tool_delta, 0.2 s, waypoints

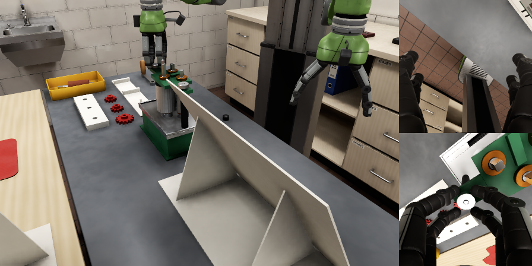R -130 285 868, 0 100 0, -5 0 -100, 14, tips 19 -15 147, 18 15 146, -18 15 147, -18 -15 146. L 285 286 597, 0 100 0, -93 0 37, 126, tips 18 74 147, 18 -74 147, -18 -74 147, -18 74 147. Base. Camera 1345, 0 52 85, 100 1 0

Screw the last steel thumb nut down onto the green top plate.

R500500500500500448501t500499500i500501500m500501500r500500500 L500500500
